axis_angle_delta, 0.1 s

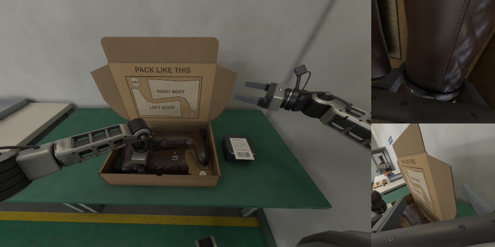R 492 -317 311, 73 68 -6, 68 -73 0, 110. L 441 96 34, 4 12 -99, -98 21 -1, 91. Base. Head -12 42. Camera 122 -17 525, 73 -15 -67, -21 -98 0

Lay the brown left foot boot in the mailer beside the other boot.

right position: 0.0 0.0 0.0
left position: -0.1 0.0 0.1; rotation: -0.48 0.87 0.05 0.5; gripper: 8.1
